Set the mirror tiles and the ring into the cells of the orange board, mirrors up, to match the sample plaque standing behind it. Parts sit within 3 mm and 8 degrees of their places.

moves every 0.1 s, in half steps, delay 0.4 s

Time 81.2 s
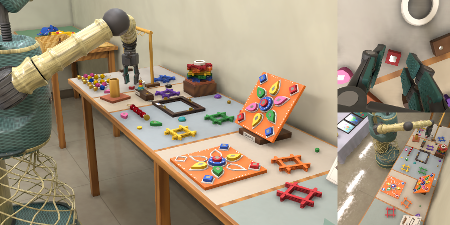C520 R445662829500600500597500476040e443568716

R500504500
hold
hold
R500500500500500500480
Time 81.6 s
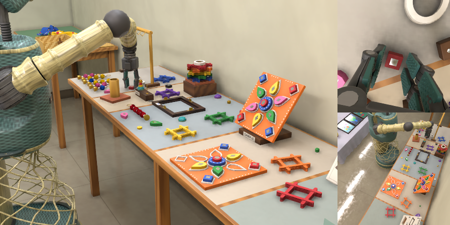C520 R445668829500600499597500478040e444570716

hold
hold
hold
R500496500
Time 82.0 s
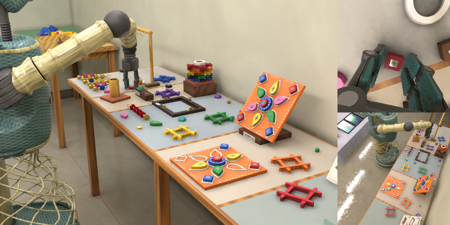C520 R445668829500600500597500478040e444570716

R500480500500500500492
R502460496500502500500
R508438477500516500500
R512424453500530500500
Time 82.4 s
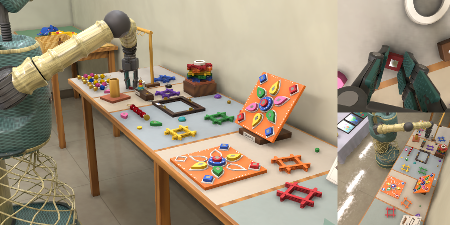C520 R445668829500600499597500478026e444570716

R517412432500540500500
R522408419500546500500
R527424402498548501500e482430406
R532450386498550501500e483440398
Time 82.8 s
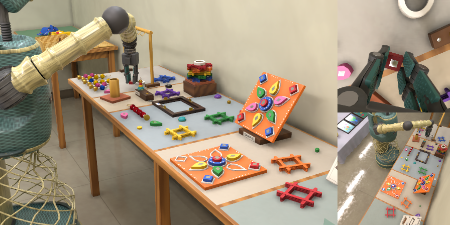C520 R446658825500600500595500469026e443566713

R535476376498550501500e487454392
R535494374498548501500e487464392
R535504374498548501500e485468396
R534510372498550501500
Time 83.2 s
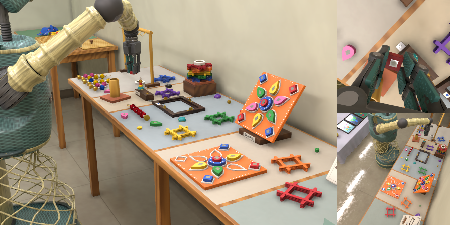C520 R451641806501600500579500439026e440551695

R536512371497550500500
R536512371497548500500
R535512374498548501500
R535512374498548501500
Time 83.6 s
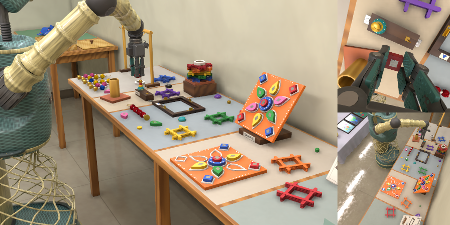C520 R458640778500600501552501414026e437542671

R537512372497548500500
R536510371499550498500
R534510372499550498500
R534512372497548500500
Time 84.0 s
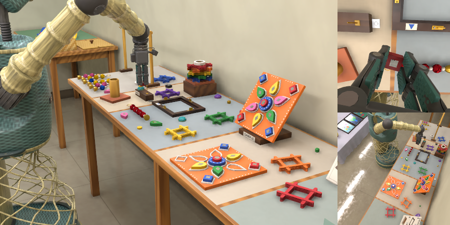C520 R466642750500600501517501401026e432538649

R537512372497548500500
R535510374497548500500
R537510372497550500500
R537510372497550500500
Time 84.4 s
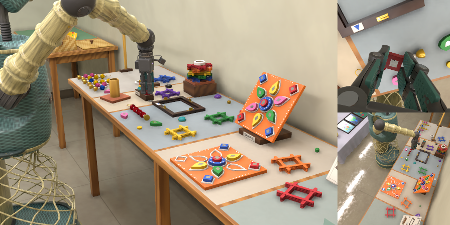C520 R474645722500600501479501402026e424536628

R537512372497548500500
R536510371499548498500
R536510371499550498500
R536510371497550500500
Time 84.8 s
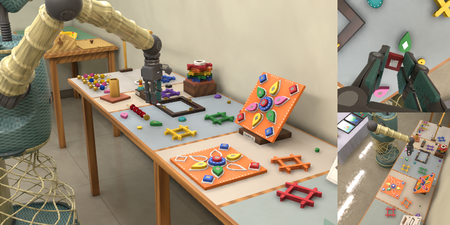C520 R481647694500600501445500416026e416537611

R537510372497548500500
R537512372497548500500
R537510372497550500500
R537510372497550500500
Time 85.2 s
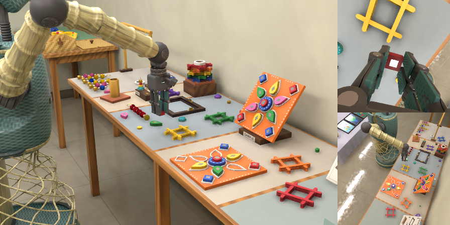C520 R489650666500600501418501442026e407540597

R537510372497548500500
R537510372497548500500
R534510379497546500500
R530510390497542500500
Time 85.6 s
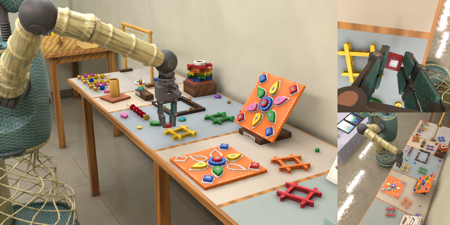C520 R496653638500600501403500476026e401544588

R524514409497536500500
R522520429497528500500
R514520455499520498500
R508518477499512498500
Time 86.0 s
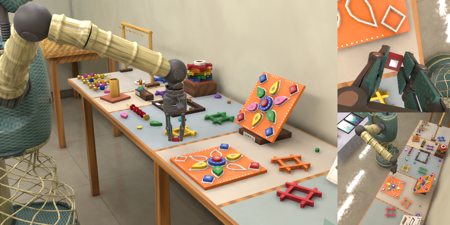C520 R504655612499600501401499511026e399548582

R503510490
hold
hold
hold
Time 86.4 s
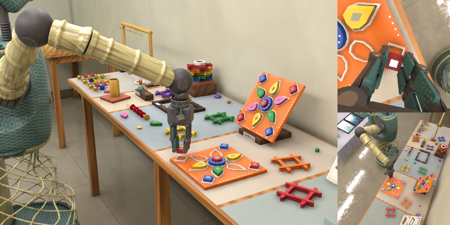C520 R507660598500600501405500530026e400551579

hold
R500498503
R500496503500502500500
R500496503
R500496503
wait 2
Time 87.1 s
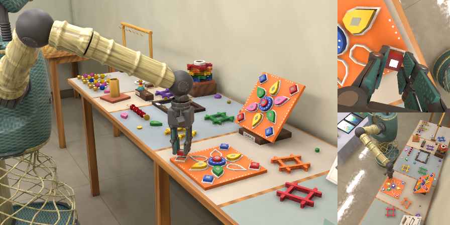C520 R508661598500600500405500531026e401552580

R497514502500498500500
R494528502
R496528501
R498518501
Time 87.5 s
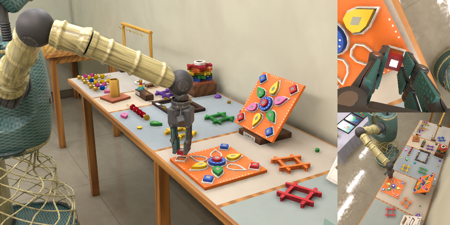C520 R508660598500600500405500532026e401552580

R498508501
hold
hold
hold
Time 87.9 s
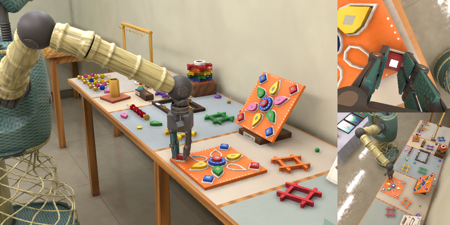C520 R507665598500600500405500531026e402553579

hold
R500500503500498500518
hold
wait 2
R500488500
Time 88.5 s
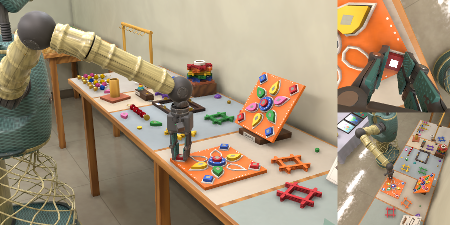C520 R507666598500600500405500531026e402554579

R500470500
R493454518500492500500
R485450546500476500500
R477458580497460500500
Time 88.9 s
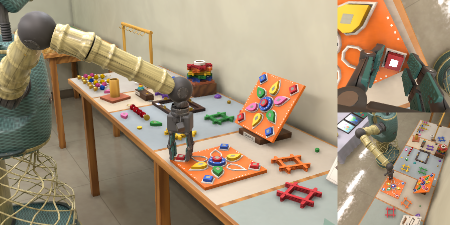C520 R507666598500600500405500530044e402554579

R470474603498452501500
R466486618500448500500
R464494619501448502500
R464496619501448502500
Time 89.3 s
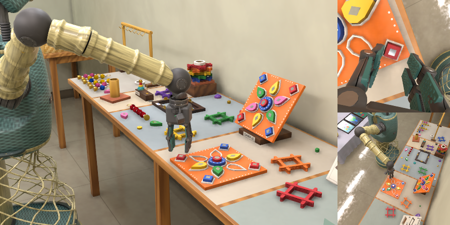C520 R506658602500600501402500522044e399551579

R464498622501446502500
R464498622501446502500
R466500621501446502500
R466504621503446500500
